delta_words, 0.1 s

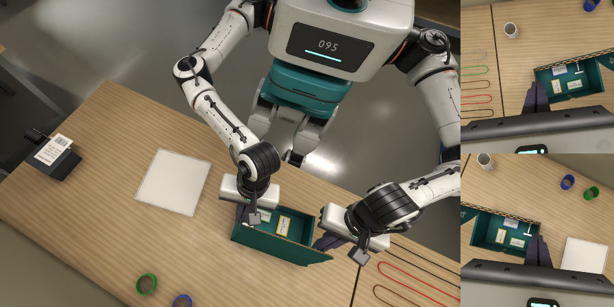R 48 620 97, -6 97 -23, -98 -2 21, 2. L 266 620 24, -8 97 -21, -91 2 42, 2. Base. Camera 809, 3 91 42, 100 -3 0

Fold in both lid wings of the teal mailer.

R right 9 down 7 away 8 tipnear 6 cw 9 open 1 L left 3 down 8 away 12 tipnear 5 ccw 9 tipleft 3 open 1
